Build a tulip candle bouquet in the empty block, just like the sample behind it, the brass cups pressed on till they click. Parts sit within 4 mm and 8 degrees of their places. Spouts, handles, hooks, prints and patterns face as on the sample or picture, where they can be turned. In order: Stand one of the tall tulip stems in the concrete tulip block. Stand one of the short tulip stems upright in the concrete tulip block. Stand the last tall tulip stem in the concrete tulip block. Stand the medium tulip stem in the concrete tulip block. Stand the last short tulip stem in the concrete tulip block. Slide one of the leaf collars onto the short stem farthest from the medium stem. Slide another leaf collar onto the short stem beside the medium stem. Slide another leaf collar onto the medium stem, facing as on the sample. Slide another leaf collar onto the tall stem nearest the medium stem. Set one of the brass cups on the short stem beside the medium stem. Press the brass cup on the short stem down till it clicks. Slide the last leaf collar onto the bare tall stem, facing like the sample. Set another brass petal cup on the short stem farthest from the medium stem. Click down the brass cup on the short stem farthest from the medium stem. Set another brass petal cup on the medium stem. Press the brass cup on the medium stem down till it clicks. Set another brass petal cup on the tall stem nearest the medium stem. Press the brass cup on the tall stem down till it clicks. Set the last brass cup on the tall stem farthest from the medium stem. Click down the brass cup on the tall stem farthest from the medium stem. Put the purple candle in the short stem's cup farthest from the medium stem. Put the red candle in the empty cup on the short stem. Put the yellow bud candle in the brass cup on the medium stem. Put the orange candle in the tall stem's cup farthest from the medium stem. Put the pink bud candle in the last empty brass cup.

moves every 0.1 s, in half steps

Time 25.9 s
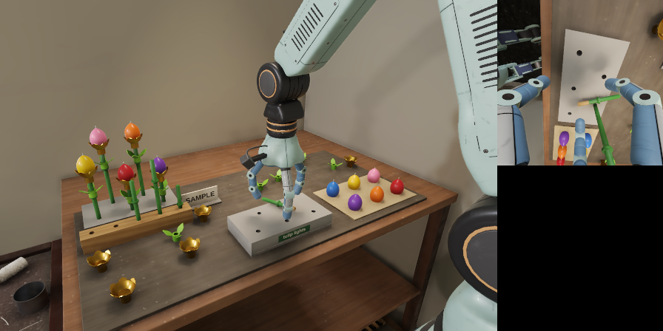C524 R517591399500600503487497599089t500442647i543524647m456526647e554472343

R489500506499524498500t500508500i490494492m510494494
R489500506499524498500t500508500i489494487m510494490
R489500506499524498500t500508500i490494489m511494487
R489500506499524498500t500512494i490495493m510494491
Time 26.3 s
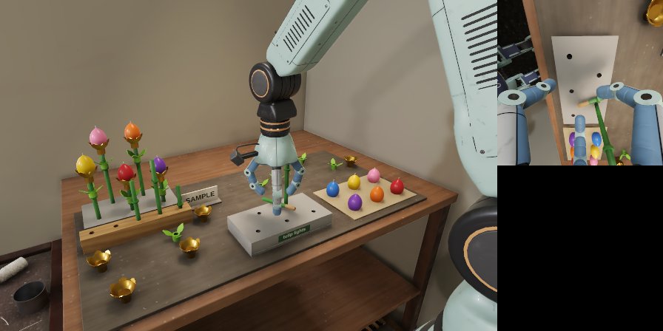C524 R514591400502600502505498600062t500452647i529517635m469518638e552473345

R490500507499526498500t500512491i490495498m510494495
R490500507499526498500t500512487i495497499m509495498
R490502507499526498500t500512491i495497500m505497500
R489502510499528498500t500509495m504498500
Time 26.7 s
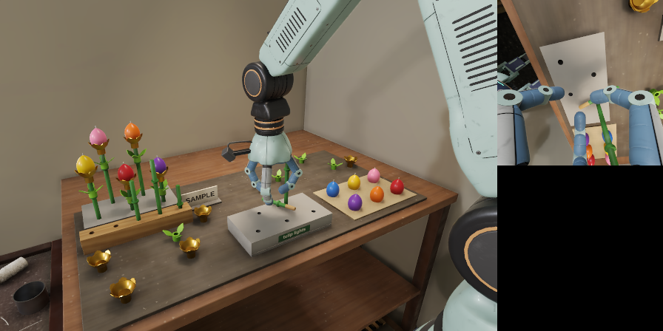C524 R512591402504600501525498597037t500468635i521512633m479512633e550474348

R491500509499528498500t500507498i498499500
R491500509499528498500t500505499
R491502509501528497500t500505500
R492502511501528497500t500501500
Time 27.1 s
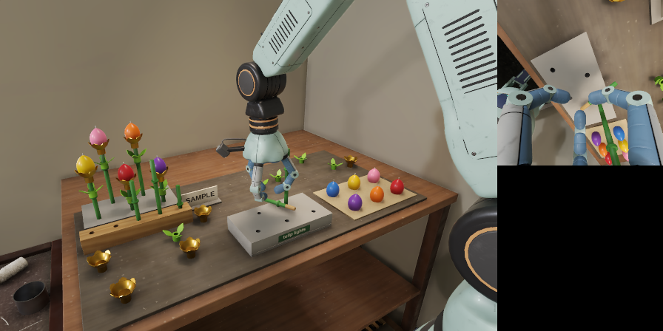C524 R510591404506600500545498589029t500476633i519511633m481511633e548476350

R492502511499528498500t500502500
R492502511499528498500
R493502513501528497500
R495504512500528496500
